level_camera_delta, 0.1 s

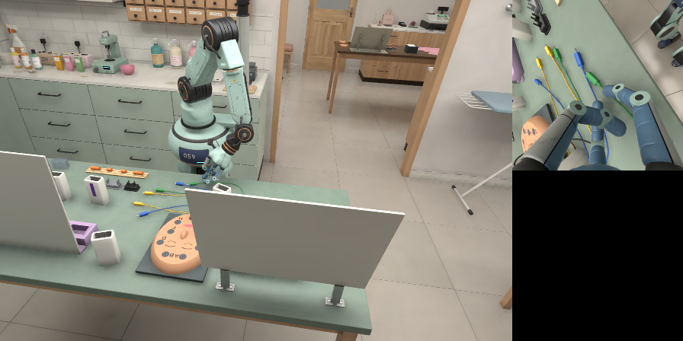R -184 718 1059, -63 76 -15, 74 65 17, 26, tips 0 28 102, 15 8 146, -15 9 147. Base. Camera 755, 2 54 84, 100 -4 0

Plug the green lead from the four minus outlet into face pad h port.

R491506500500501500500t500500500i501500500m500500500 B500500500
